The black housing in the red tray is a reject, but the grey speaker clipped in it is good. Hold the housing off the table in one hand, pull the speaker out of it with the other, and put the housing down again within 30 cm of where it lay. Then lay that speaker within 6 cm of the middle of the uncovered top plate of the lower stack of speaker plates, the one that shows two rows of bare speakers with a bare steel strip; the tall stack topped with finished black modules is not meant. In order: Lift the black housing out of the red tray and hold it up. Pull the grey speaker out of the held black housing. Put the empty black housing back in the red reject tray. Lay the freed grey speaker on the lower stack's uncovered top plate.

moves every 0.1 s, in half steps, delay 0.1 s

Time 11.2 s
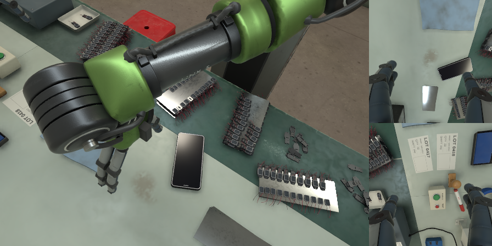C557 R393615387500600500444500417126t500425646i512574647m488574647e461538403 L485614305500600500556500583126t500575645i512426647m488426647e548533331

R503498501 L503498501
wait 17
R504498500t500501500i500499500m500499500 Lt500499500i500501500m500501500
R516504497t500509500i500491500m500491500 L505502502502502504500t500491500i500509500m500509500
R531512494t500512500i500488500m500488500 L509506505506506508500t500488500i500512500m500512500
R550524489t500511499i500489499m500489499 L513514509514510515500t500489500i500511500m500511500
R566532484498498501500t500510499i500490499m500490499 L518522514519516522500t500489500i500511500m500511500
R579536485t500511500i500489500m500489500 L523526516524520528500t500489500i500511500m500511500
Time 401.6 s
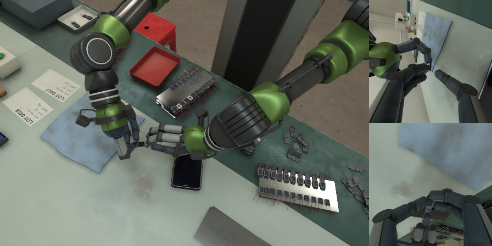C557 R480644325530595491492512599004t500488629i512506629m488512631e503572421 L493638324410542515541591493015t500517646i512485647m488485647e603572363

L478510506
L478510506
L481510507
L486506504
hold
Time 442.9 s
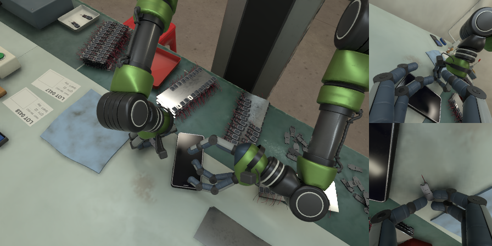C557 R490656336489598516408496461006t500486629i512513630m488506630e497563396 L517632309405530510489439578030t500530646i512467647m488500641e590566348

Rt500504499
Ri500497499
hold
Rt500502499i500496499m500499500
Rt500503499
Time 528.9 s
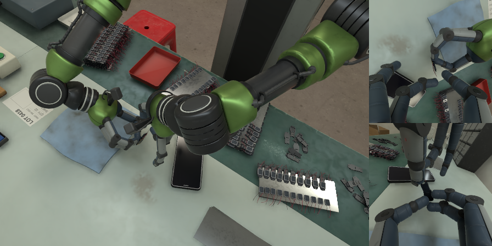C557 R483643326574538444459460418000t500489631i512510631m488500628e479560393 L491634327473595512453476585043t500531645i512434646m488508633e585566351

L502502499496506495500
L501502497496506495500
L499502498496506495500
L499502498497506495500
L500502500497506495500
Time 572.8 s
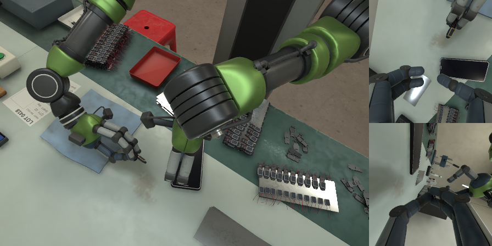C557 R481635315589510456524407528000t500494644i512507646m488505645e482561396 L507623302488596475517527595025t500522631i512479632m488480632e582565349

Rt500502500i500496499m500499500 Lt500545513i500458513m500458513
Lt500538504i500464505m500464505
hold
Lt500510498i500488498m500488498
hold
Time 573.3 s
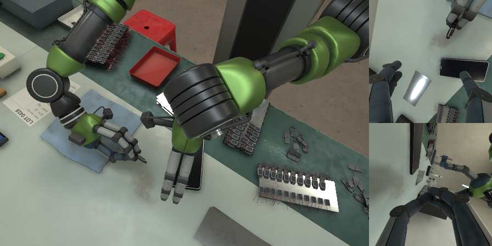C557 R481635315589510456524407528000t500493645i512506646m488505646e482561396 L507623302488596475517527595125t500573646i512431648m488431648e582565349

Li500496499
L503498501501502502500t500491500i500508500m500508500
L503498501503506505500t500487500i500512500m500512500
L504498500503512512500t500488500i500511500m500511500
L506498499506520517500t500489499i500510499m500510499
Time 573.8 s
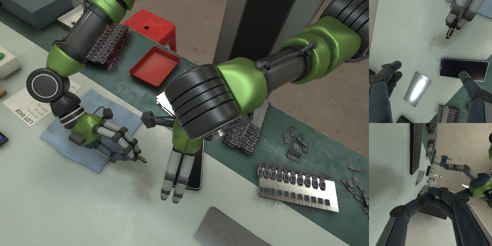C557 R481635315589510456524407528000t500493645i512506646m488505646e482561396 L507623302485596476519526595108t500563646i512438647m488438647e583565349

L509496500507526523500t500489500i500511500m500511500
L509496500508530527500t500488500i500511500m500511500
L508494498507532530500t500488500i500512500m500512500
L508496498507532532500t500488500i500512500m500512500
L510496498506532535500t500488500i500512500m500512500
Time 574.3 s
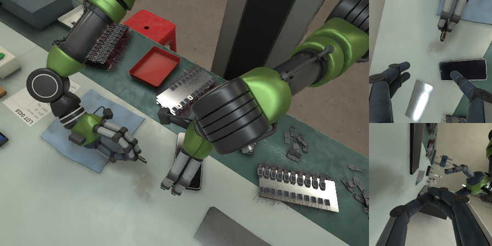C557 R481635315589510456524407528000t500493645i512506646m488505646e482561396 L508622302465593486533526591073t500545645i512456647m488455647e587566351

L510496498506532535500t500488500i500512500m500512500
L511496499504532536500t500488500i500512500m500512500
L509498500502532537500t500488500i500512500m500512500
L506498499500530538500t500488500i500512500m500512500
L506500499500530538500t500488500i500512500m500513500
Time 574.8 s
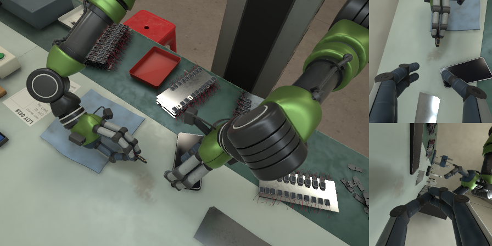C557 R481635315589510456524407528000t500493645i512506646m488505646e482561396 L509621302441581499545534583037t500527646i512473647m488473647e590566353

L506500499498528538500t500497499i500503499m500503499
L507500501498528538500t500487496i500510497m500510497
L505500502497528539500t500497500i500503500m500503500
L505502502495528540500t500489497i500509498m500509498
L504502503492526539500t500501502i500500501m500500501
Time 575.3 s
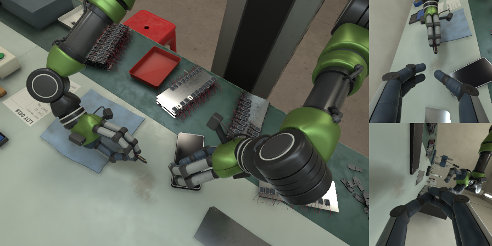C557 R481635315589510456524407528000t500493645i512506646m488505646e482561396 L509621302423563511549547573014t500515644i512484646m488484646e592566354

L503504501492524539500t500496499i500504499m500504499
L501504502490524540500t500487495i500510497m500510497
L501506502488524541500t500503501i500499501m500499501
L502506504487522542500
L500506504484520541500
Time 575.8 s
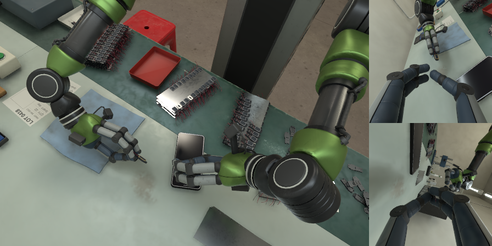C557 R481635315589510456524407528000t500493645i512506646m488505646e482561396 L509622303411541521545565561009t500513644i512487646m488487646e591566353

L500508504483520539500
L499508507481520540500
L496510506480518538500
L496510506479516539500
L494512507476516538500
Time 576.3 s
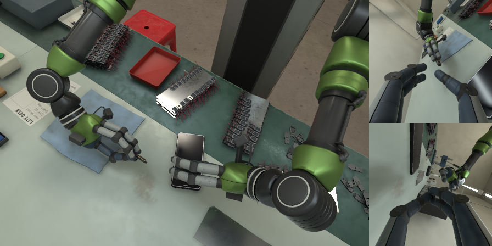C557 R481635315589510456524407528000t500493645i512506646m488505646e482561396 L508623304407519530532582547015t500517645i512484646m488484646e590566351

L494512507474516539500
L494512510473514537500
L494514510472514535500
L491514509470512534500
L491514509468512535500
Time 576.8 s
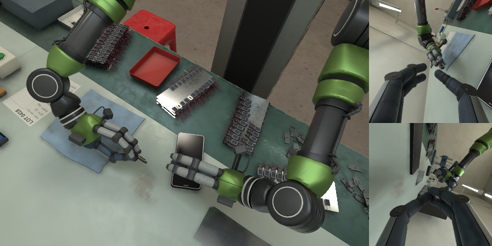C557 R481635315589510456524407528000t500493645i512506646m488505646e482561396 L506625305407502538513595528015t500517645i512484646m488484646e589566347

L490514511467510533500
L490514511466510532500
L490516511463508529500
L487516510462508527500
L488516512461506525500
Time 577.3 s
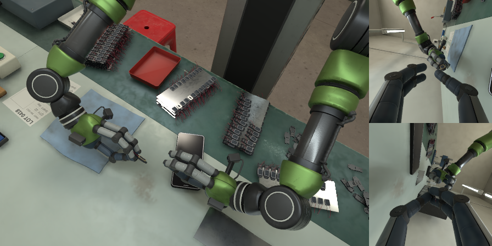C557 R481635315589510456524407528000t500493645i512506646m488505646e482561396 L504628307411492545493600504015t500517645i512484646m488484646e587565344

L487514510462506522500
L491512509467504518500
L493510508474504515500
L496506506482502509500
hold
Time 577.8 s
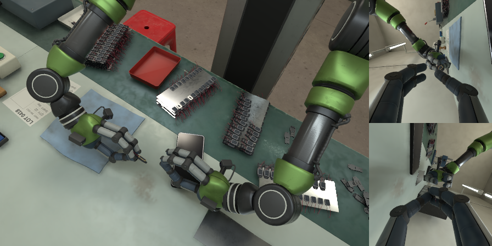C557 R481635315589510456524407528000t500493645i512506646m488505646e482561396 L502631309414491550480597484015t500517645i512484646m488484646e586565343

hold
hold
hold
R501498502501502497500
R504498503503502496500
R504496505507502492500
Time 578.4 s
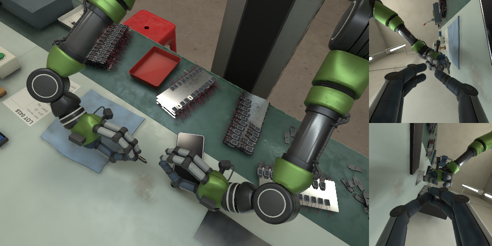C557 R481635315589509456524407528000t500493645i512506646m488505646e482561396 L502631309414491550480596482015t500517645i512484646m488484646e586565344

R504496505509502491500t500503498i500496498m500499500
R503494505511504490500
R503494505511504490500
R503494507510504489500t500502500i500497499
R505494506512504488500t500501500i500498499
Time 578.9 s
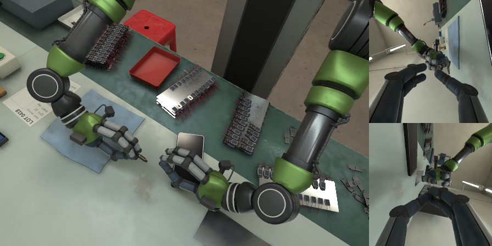C557 R482634315589507454518404521000t500494644i512506646m488505646e482561396 L502631309414491550480596482015t500517645i512484646m488484646e586565344

R505494506512504488500
R503494505512502488500
R503494507510502489500t500503499
R503494505510504489500i500497499m500498499
R505494506513504490500i500496499
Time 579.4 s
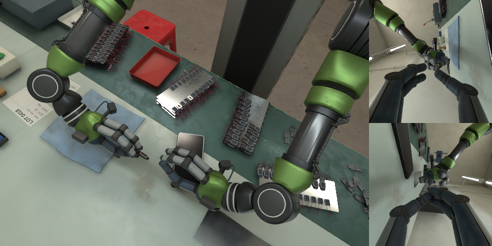C557 R482634316588503453511401513000t500494645i512506646m488505646e481561396 L502631309414491550480596482015t500517645i512484646m488484646e586565344

R505494506513504490500t500503499
R503494507513502490500
R503494507510502489500t500501500i500498499m500499500
R503494505510504489500
R504494505510504489500
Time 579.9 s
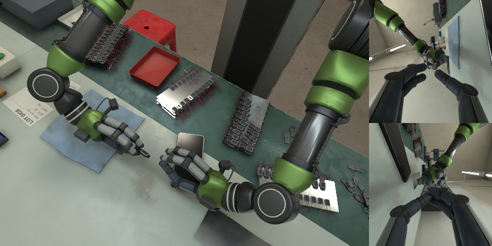C557 R483633317587501451504400505000t500493645i512506646m488504646e481561396 L502631309414491550480596482015t500517645i512484646m488484646e586565344

R505494506512504488500t500503499i500497499
R505494506512504488500m500498499
R503494507512504488500t500504498i500496498
R503494507512504488500
R503494507510504489500i500495498m500497499
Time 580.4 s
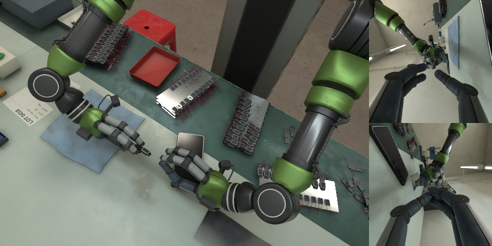C557 R483632318585498448495400497000t500494645i512506646m488504646e481561396 L502631309414491550480596482015t500517645i512484646m488484646e586565344

R505494506510502489500t500502500i500497499m500499500
R505494506510502489500
R504494505513502490500
R503494505513504490500t500502499
R503494507513504490500
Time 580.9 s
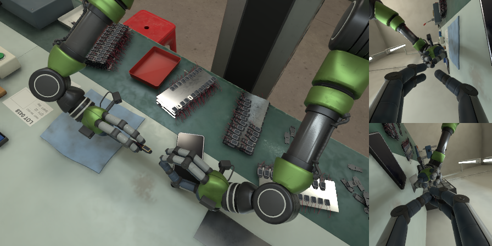C557 R484631319584496446488401489000t500494645i512506646m488504646e481561396 L502631309414491550480596482015t500517645i512484646m488484646e586565344

R505494506509504491500
R505494506507502492500
hold
R502498504503500496500
hold
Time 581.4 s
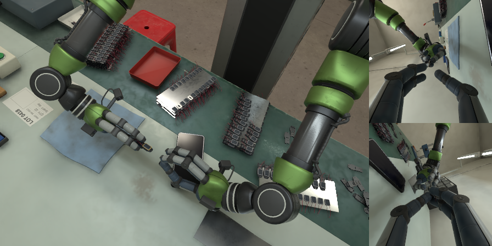C557 R484630320583494444482403483000t500494645i512506646m488504646e481561397 L502631309414491550480596482015t500517645i512484646m488484646e586565344

hold
hold
L494496505496500502500
L487494510492498502500
L481494516490498502500
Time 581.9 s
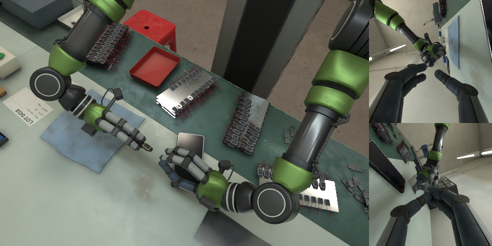C557 R484630320583494444482403483000t500494645i512506646m488504646e481561396 L501631310414492550480596481015t500517645i512484646m488484646e586565345

L478494519487498502500
L476494520490498502500
L475494518492498502500
L476494516
L478496515
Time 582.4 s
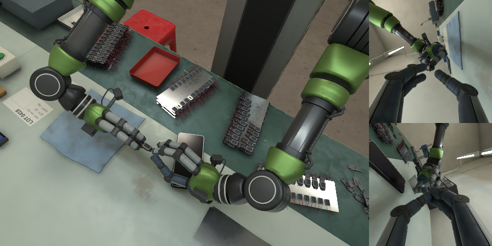C557 R484630320583494444482403483000t500494645i512506646m488504646e481561396 L496630313413494549479594474015t500517645i512484646m488484646e587566348

L480498514
L482498513
L487498510
hold
hold
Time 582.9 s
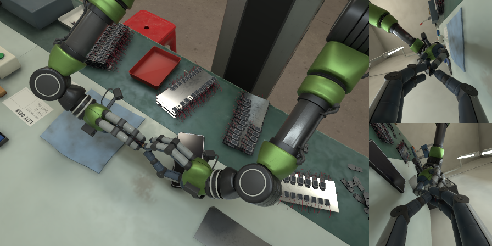C557 R484630320583494444482403483000t500494645i512506646m488504646e481561396 L493630315413494549479594474015t500517645i512484646m488484646e587566348

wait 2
L501498502t500496500i500504500m500504500
L502498504
Lt500496500i500504500m500505500
L502498504t500496500i500505500m500505500
Lt500496500m500505500
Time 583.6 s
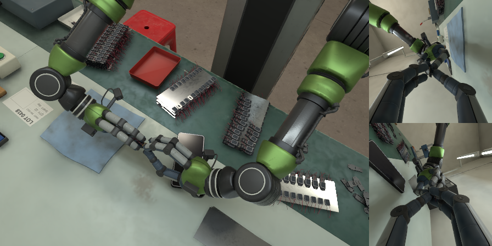C557 R484630320583494444482403483000t500494645i512506646m488504646e481561396 L493629315413494549479594474007t500513645i512488646m488489646e587566349

L501498502t500496500i500505500m500505500
Lt500496500i500505500m500505500
Rt500503498i500496498m500498499 Lt500499500i500501500m500501500
Rt500504498 Lt500497498i500502499m500503498
Ri500495498 Lt500493496i500504497m500505497
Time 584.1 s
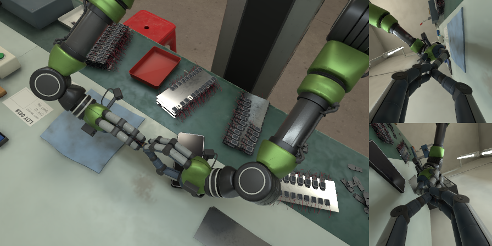C557 R484630320583494444482403483000t500494645i512506646m488504646e481561396 L493629315413494549479594474000t500510646i512492647m488492647e587566349

Rm500498499 Lt500491496i500505497m500507497
Lt500492497
Li500505498
hold
hold
hold
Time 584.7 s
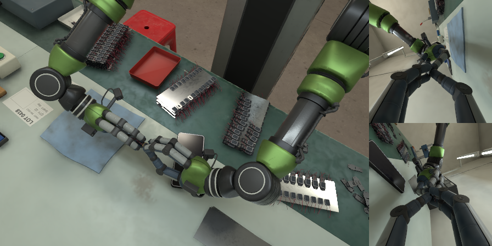C557 R484630320583494444482403483000t500494645i512506646m488504646e481561396 L493629315413494549479594474000t500508645i512493646m488493647e587566349

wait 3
Rt500502499i500498499m500499499
Rt500499500i500499500m500499500
Rt500498500i500502500m500502500
Rt500497500i500503500m500503500
Rt500496500i500504500m500505500
Rt500492500i500509500m500510500
Ri500510500m500512501
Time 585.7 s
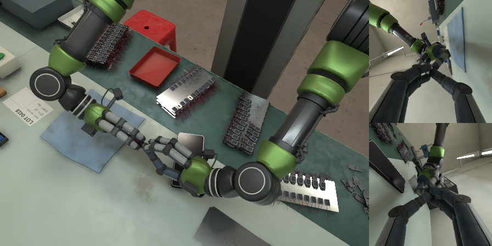C557 R484630320583494444482403483002t500490645i512509646m488507645e481561396 L493629315413494549479594474000t500508645i512493646m488493646e587566349

Rt500495500i500506500m500508501
Rm500503501
Ri500499500
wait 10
R492498506
R480498514
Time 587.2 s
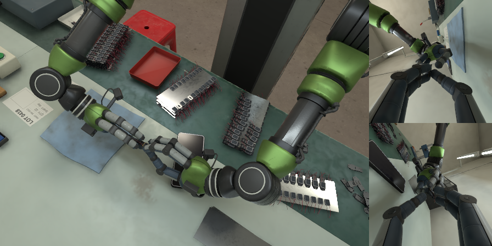C557 R484630320583494444482403483015t500483645i512516646m488516647e481561396 L493629315413494549479594474000t500508645i512493646m488493647e587566349

R470500521
R465500525
R467500524499500507500
R472498520496498515500
R483496515493496523500
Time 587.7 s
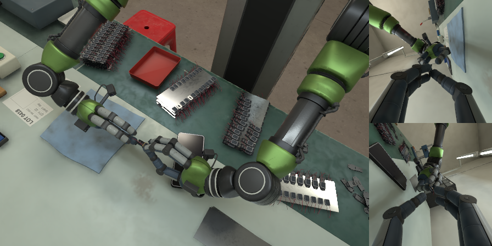C557 R478630324583495444483403483015t500483645i512516646m488516647e479561397 L493629315413494549479594474000t500508645i512493646m488493647e587566349

R491494509493496528500
R498494505492496530500
R499494503492496530500
R499494503492496530500
R499494503492496530500
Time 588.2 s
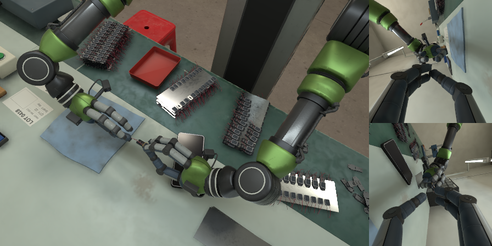C557 R476630325584508446502401488015t500483645i512516646m488516647e485563403 L493629315413494549479594474000t500508645i512493646m488493647e587566349

R501494502492496530500 Lt500494497m500507496
R501496502490496531500
R501494502490496529500
R499496503490498529500
R499494503492498530500
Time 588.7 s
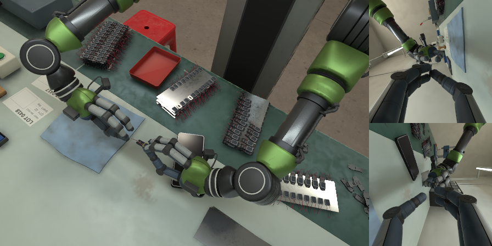C557 R476629325582522448523403494015t500483645i512516646m488516647e492565409 L493629315413494549479594474000t500508645i512493646m488493646e587566349

R499496503492496530500
R502494504492496530500
R502496504490496531500
R502496504490496531500
R501494502490496531500
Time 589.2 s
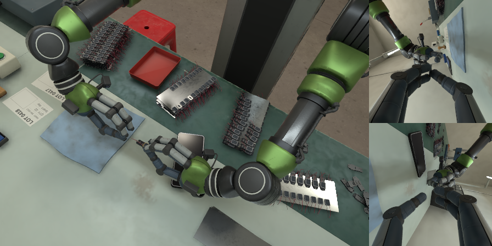C557 R476629326578536448542409500015t500483645i512516646m488516647e498566414 L493629315413494549479594474000t500508645i512493646m488493646e587566349

R501496502492496530500
R501496502491496528500
R502496504492498526500
R499496503494498520500
hold
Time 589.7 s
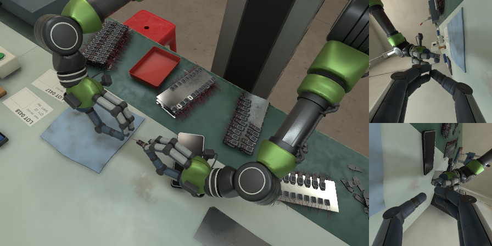C557 R475629326571548448559420507015t500483645i512516646m488516647e502566419 L493629315413494549479594474000t500508645i512493646m488493646e587566348

R501498502
R501498502499500503500
hold
hold
hold
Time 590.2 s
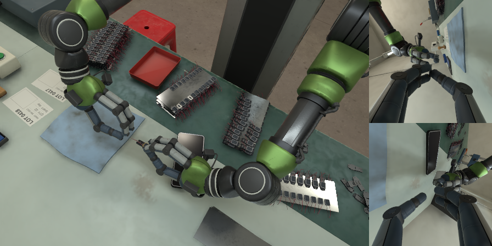C557 R475629326569550448562422508015t500483645i512516646m488516647e503566420 L493629315413494549479594474000t500508645i512493646m488493646e587566348

R504490505
R508480507 Lm500506498
R511472508
R511470510
R508476507
hold
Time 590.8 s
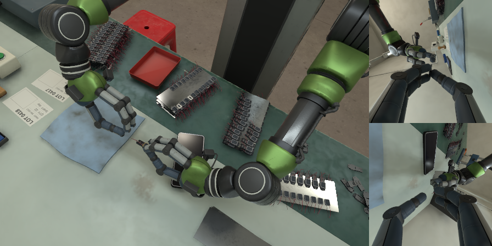C557 R477625327569550447563422508015t500483645i512516646m488516647e505566422 L493629315413494549479594474000t500508644i512493646m488493646e587566348

hold
hold
hold
R502504499t500504501i500496501m500495500
R503510496
R503514492t500504500i500496500m500495500
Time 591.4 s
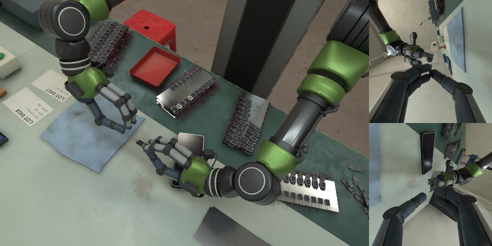C557 R477624327569550448562422508012t500485646i512514647m488514647e505566422 L493629315413494549479594474000t500508644i512493646m488493646e587566348

R502516490t500506500i500494500m500495500
R499516489t500506500i500494500m500495500
R500516491t500505500i500495500m500494500
Rt500503499i500497499m500497499
R503506496t500512494i500490496m500490496
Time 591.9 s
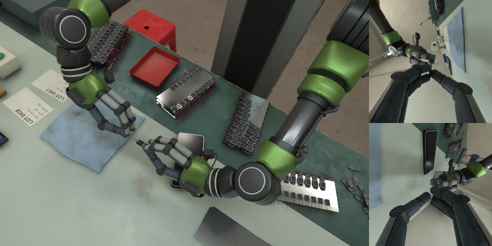C557 R477627325569550448562422508000t500493646i512507647m488506647e503566420 L493629315413494549479594474000t500508644i512493646m488493646e587566348

R502502499501500502500t500521487i500483491m500483491
Rt500526483i500479488m500479488
Rt500519489i500484492m500484492
Rt500511494i500491495m500491495
Rt500503498i500496498m500496498
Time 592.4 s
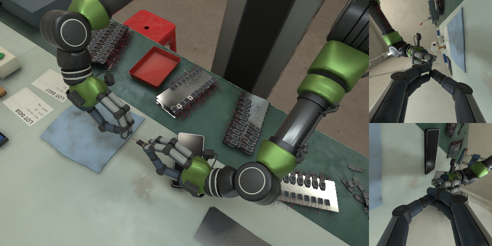C557 R477628325569551448563423507000t500500642i512502645m488502645e503566420 L493629315413494549479594474000t500508644i512493646m488493646e587566348

Rt500497501i500501501m500501501
Rt500495502i500503501m500503501
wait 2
Rt500497501i500502501m500502501
Rt500494501i500504501m500505501
Rt500491502i500507501m500507501
Rt500492502i500506501m500507501
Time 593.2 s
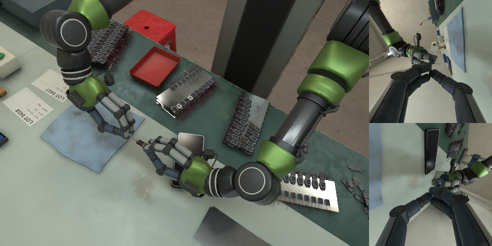C557 R477628325569551448563423507000t500492644i512508646m488508646e503566420 L493629315413494549479594474000t500508644i512493646m488493646e587566348

Rm500504500
Rm500501500
Rt500500501
Rt500501500i500499500
hold
hold
Rt500501500m500499500
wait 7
R504498500501502502500
R508498498502504504500
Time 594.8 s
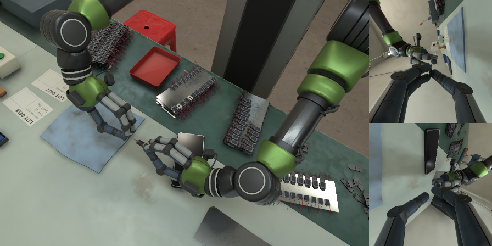C557 R477628325568551448563423507004t500489645i512510647m488510647e503566420 L493629315413494549479594474000t500508644i512493646m488493646e587566348

R510498498503504505500
R512498497503506505500
R511496495503506505500
R511496495501506506500
R511496495502506508500
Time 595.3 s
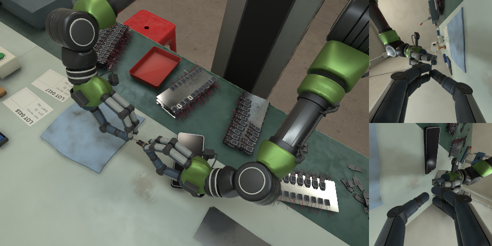C557 R479627324565554446566425504004t500489645i512510647m488510647e505566422 L493629315413494549479594474000t500508644i512493646m488493646e587566348

R512498497503508507500
R514498496503508507500
R512498497503508507500
R511498495503506507500
R509496496503506507500
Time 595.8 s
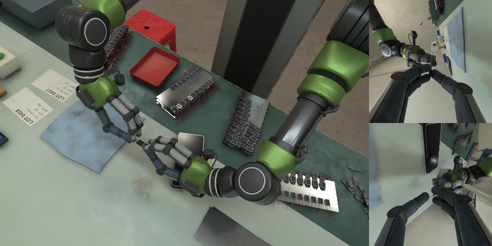C557 R481627323559559444570428498004t500489645i512510647m488510647e506566425 L493629315413494549479594474000t500508644i512493646m488493646e587566348

R507496497503504507500
R504498500503504507500
R504498500503504507500
R504498500504504509500
R504496500504504509500
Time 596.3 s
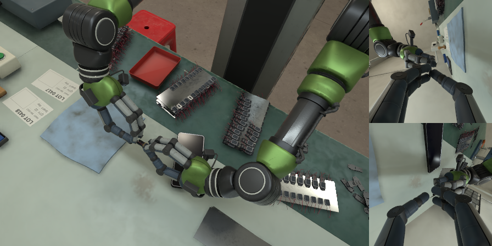C557 R481627322554563444573432494004t500489645i512510647m488510647e506566426 L493629315413494549479594474000t500508644i512493646m488493646e587566348

R504498500504504509500
R504498500504504509500
R504498500504504509500
R504496500504504509500
R504496500504504509500
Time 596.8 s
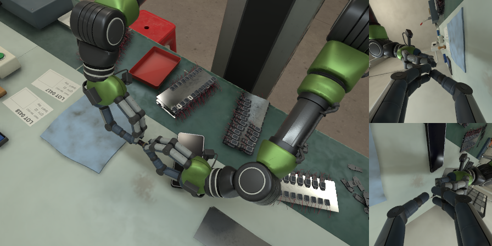C557 R482627322549568445577437490004t500489645i512510647m488510647e506566428 L493629315413494549479594474000t500508644i512493646m488493646e587566348

R503498501503504507500
R504498500503504507500
R504498500503504507500
R504498500504504509500
R504498500504504509500
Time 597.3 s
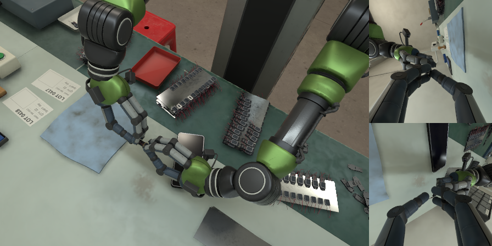C557 R482627322543572445580441487004t500489645i512510647m488510647e506565429 L493629315413494549479594474000t500508644i512493646m488493646e587566348

R504498500504504509500
R504498500504504509500t500501500
hold
R503498501503502505500
hold
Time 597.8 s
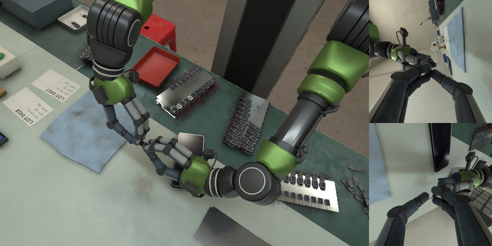C557 R483627322538575446583446483004t500489646i512510647m488510647e506565429 L493629315413494549479594474000t500508644i512493646m488493646e587566348

hold
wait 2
R500500500496498497500
R500500500495496494500
R500502500494494487500
R500502500493494486500
